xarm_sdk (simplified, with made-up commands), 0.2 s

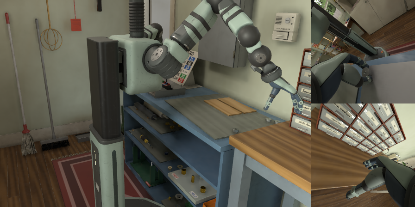R 342 -536 248, 0 0 -100, 77 -64 0, 81, tips 13 -10 103, 18 89 104, 3 90 105, -11 90 102. L 380 413 66, 0 0 -100, 80 60 -1, 22, tips 11 -19 104, 21 -51 106, 8 -57 106, -9 -36 47. Base. Camera -446 -1083 566, 45 83 -33, 88 -48 1
right.set_servo_cartesian([342.1, -536.3, 248.3, -180.0, 0.2, 50.4])
right.set_gripper_position(850)
right.move_thumb(12.5, -10.4, 103.3)
right.move_index(17.7, 89.0, 104.3)
right.move_middle(3.3, 89.6, 105.3)
right.move_ring(-10.5, 89.9, 102.2)
left.set_servo_cartesian([380.0, 412.7, 66.5, -179.6, 0.0, 127.0])
left.set_gripper_position(234)
left.move_thumb(10.8, -19.4, 104.2)
left.move_index(21.2, -51.3, 105.7)
left.move_middle(8.5, -57.1, 106.4)
left.move_ring(-8.5, -35.8, 46.9)
base.move(0.0, 0.0, 0.0)

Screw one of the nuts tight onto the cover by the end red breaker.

right.set_servo_cartesian([342.6, -536.8, 248.0, -179.9, 0.2, 50.4])
left.set_servo_cartesian([382.6, 409.6, 66.1, -179.7, 0.5, 153.0])
left.set_gripper_position(257)
left.move_thumb(9.8, -16.4, 104.2)
left.move_index(20.2, -52.3, 104.7)
left.move_middle(8.5, -60.1, 105.4)
base.move(0.0, -0.1, 0.0)
